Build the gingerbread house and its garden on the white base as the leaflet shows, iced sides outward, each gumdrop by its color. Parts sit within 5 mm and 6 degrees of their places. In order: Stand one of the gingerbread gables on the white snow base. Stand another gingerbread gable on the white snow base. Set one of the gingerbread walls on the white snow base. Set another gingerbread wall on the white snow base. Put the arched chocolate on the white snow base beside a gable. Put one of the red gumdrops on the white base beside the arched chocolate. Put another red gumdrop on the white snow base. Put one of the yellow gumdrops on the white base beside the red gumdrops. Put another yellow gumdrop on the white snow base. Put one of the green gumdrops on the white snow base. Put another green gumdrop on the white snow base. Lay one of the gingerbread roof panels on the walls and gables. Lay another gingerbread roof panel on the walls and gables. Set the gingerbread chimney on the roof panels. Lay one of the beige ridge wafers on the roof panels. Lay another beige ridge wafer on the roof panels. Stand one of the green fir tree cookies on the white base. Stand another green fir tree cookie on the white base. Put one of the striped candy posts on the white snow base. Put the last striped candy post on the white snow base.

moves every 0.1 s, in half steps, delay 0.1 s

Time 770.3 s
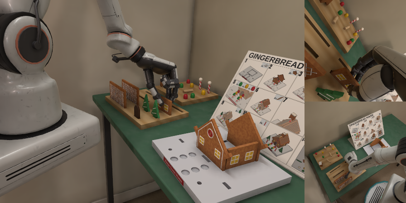C522 R515585463527592470583494556019t521546677i533586678m509586678r486557594l470556584e449440407

Rt500506500i500494500m500495500
hold
Rt500506500i500494500m500495500
Rt500505500i500494500m500495500
Rt500505500i500494500m500495500
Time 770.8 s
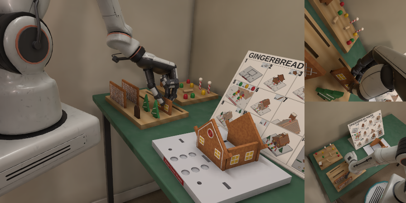C522 R515585463527592470583494556007t521552677i533580679m509581678r486557594l470556584e449440407

Rt500500499i500498500m500495500
Rt500506498i500497498m500499499r500500499
Rt501513495i499494497m499497497r500500496l500500497
Rt502519494i498492497m499495497l501500496
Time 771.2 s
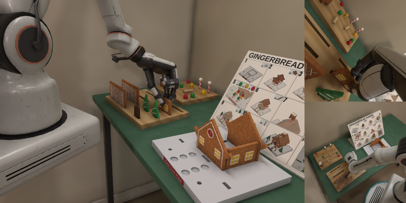C522 R515585463527592470583494556004t521553677i534578678m509579678r486557593l470556584e449440407

Rt502518494m499493497r500500496
Ri498491497r500500496l501501496
Rr500500496
Rr500501496l501501497
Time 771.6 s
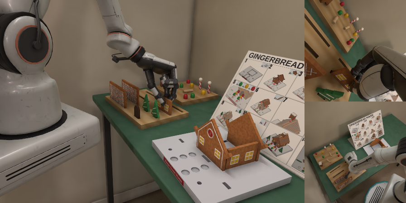C522 R515585463527592470583494556003t521554676i534578678m508579678r486557587l470557578e449440407

Rr500501496l500501497
hold
R499490497r500501496l500501497
R499476497
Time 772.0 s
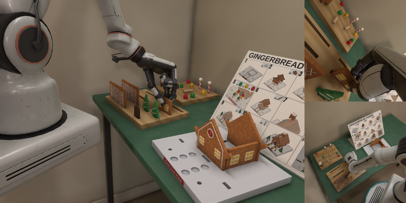C522 R515584463527592470583494556003t521554676i534578678m508579678r486558583l470558575e448440406

R501456498500502500500r499501497l500501497
R501438496500506500500
R508426484500516500500r499502498
R520420463502532501500
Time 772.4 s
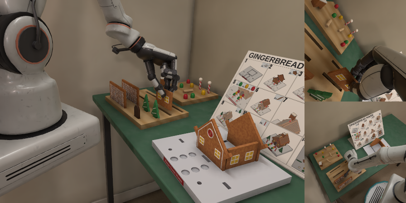C522 R516572461526592469586493551003t521554676i534578678m508579678r486559580l469559572e444436398

R529426445502544501500
R533440435500550500500
R533450433498550499500
R533458433498550499500
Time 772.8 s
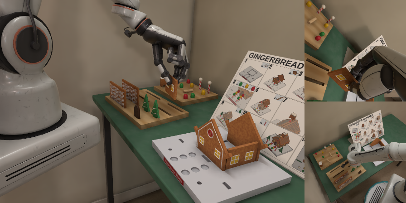C522 R522558449513592464598493518003t521554676i534578678m508579678r486560580l469559572e443434391

R534466436498552499500
R536472437498552499500
R537476435498550499500
R535480434498550499500
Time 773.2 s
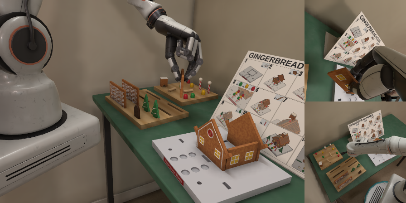C522 R529552435499593463598493480003t521554676i534578678m508579678r486560580l469559572e446434391

R537486435498552499500
R539490436497552501500
R539494436496550500500
R540500434496550500500
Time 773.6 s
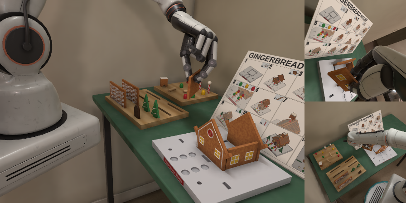C522 R537549421484593466583494445003t521554676i534578678m508579678r486560580l469559572e454437394

R539506436496548499500
R540512438496548499500
R535520445496544500500
R531526452497538501500
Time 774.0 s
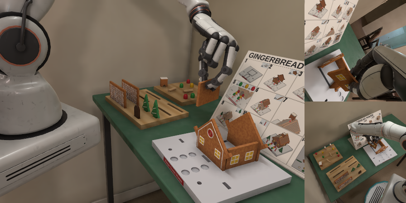C522 R544552409472592473559494419003t521554676i534578678m508579678r486560580l469559572e466442396

R525528462498530499500
R519530473496526499500
R511530483498518499500
R503526493498508499500
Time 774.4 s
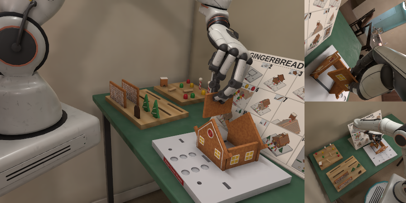C522 R549559403467592478541493409003t521554676i534578678m508579678r486560580l469559572e476448398

R499514497
R498504499
hold
hold
hold
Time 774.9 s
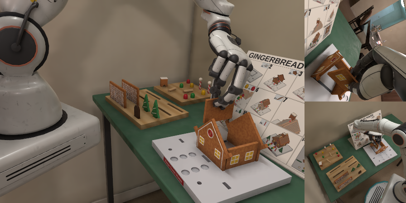C522 R549561403467592477541492409003t521554676i534578678m508579678r486560580l469559572e477449399

hold
hold
R496498500
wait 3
R499504497500502500500
